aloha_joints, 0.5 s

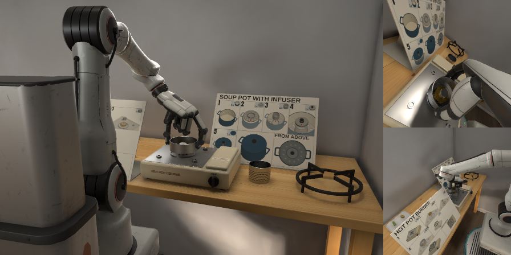R joints -4 -1 112 -65 93 82, 501 -99 123, 0 1 -100, -7 -100 -1, 98, tips 21 7 177, 34 126 178, 9 126 178, -14 60 80, -31 60 72. Torso joints 352. Base. Camera -534 -368 451, 94 22 -25, 22 -97 0
[-0.076, -0.018, 1.959, -1.131, 1.624, 1.429, 0.72, 0.021, 0.007, 0.177, 0.034, 0.126, 0.178, 0.009, 0.126, 0.178, -0.014, 0.060, 0.080, -0.031, 0.060, 0.072, 0.352, 0.000, 0.000, 0.000]

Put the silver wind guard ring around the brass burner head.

[-0.082, -0.010, 1.970, -1.126, 1.608, 1.451, 0.61, 0.022, 0.027, 0.177, 0.033, 0.116, 0.178, 0.009, 0.115, 0.177, -0.014, 0.061, 0.080, -0.031, 0.060, 0.072, 0.352, 0.000, 0.000, 0.000]
